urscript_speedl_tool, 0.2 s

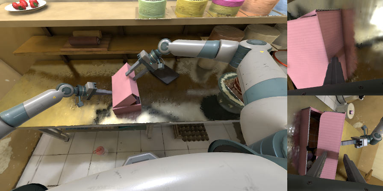R -77 467 481, -74 66 -14, -65 -75 -13, 54. L -236 594 445, 68 62 39, -64 76 -12, 0. Base. Head -12 54. Camera 662, 0 81 58, 100 0 0

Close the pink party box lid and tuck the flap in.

speedl(in_tool([-0.001, -0.035, 0.017, -0.11, 0.00, 0.00]), a=5) # right
rq_move(147) # right
speedl(in_tool([0.000, 0.000, 0.000, 0.00, 0.00, 0.00]), a=5) # left
rq_move(254) # left
set_base([0.000, 0.000, 0.00])
set_head([0.00, 0.00])
